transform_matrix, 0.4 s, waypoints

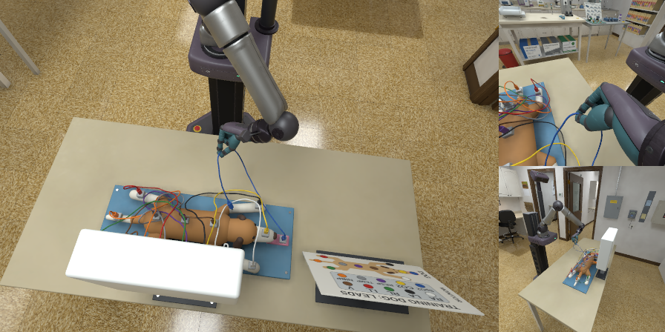R 474 67 238, 38 -36 -85, -70 -72 0, 0, tips 14 41 125, 17 50 125, 7 45 62, -10 43 56, -22 42 51. Base. Camera 920 159 1079, -44 0 -90, -12 99 5
matrix: 0.612 -0.696 0.376 0.474 -0.595 -0.718 -0.361 0.067 0.521 -0.003 -0.854 0.238; gripper: 0.000; thumb: 0.014 0.041 0.125; index: 0.017 0.050 0.125; middle: 0.007 0.045 0.062; ring: -0.010 0.043 0.056; little: -0.022 0.042 0.051
base: 0.000 0.000 0.000

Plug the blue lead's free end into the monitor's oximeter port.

matrix: 0.499 -0.815 0.296 0.455 -0.702 -0.580 -0.413 0.059 0.508 -0.001 -0.861 0.243; gripper: 0.001; thumb: 0.017 0.060 0.117; index: 0.020 0.033 0.118; middle: 0.007 0.045 0.063; little: -0.021 0.041 0.051
